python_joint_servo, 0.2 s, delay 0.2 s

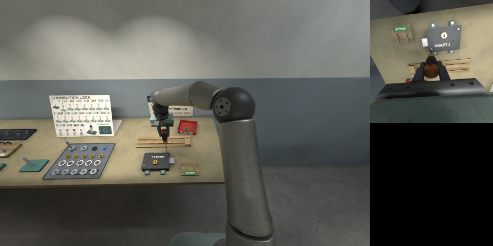R joints -3 39 39 85 -25 66 45, 545 269 214, -2 -1 -100, -1 100 -1, 31. Torso joints 530. Camera 17 151 751, 76 1 -65, 1 -100 0
arm.servo_j([-0.045, 0.682, 0.679, 1.480, -0.437, 1.160, 0.787])
arm.gripper.move(0.031)
torso.move(0.530)

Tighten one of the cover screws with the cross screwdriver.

arm.servo_j([0.058, 0.749, 0.885, 1.488, -0.610, 1.216, -0.056])
arm.gripper.move(0.022)
